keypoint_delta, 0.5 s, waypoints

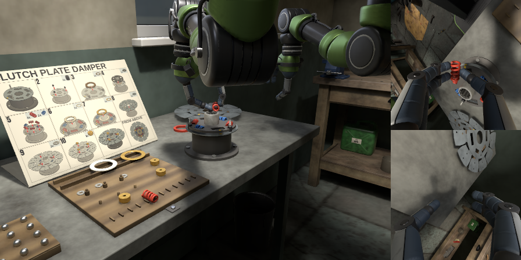R 280 199 1046, -16 79 59, -20 -61 76, 60, tips 0 -39 145, 12 38 146, -12 38 146. L 47 190 779, 54 84 -4, -84 54 7, 15, tips 0 15 145, 12 -17 147, -12 -16 147. Base. Camera 347, 0 32 95, 100 1 0

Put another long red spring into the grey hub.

R501500500500502496497497503t500500499i500500500m500500500 L553506562444508446408529421t500494498i500506498m500508497 B500500500
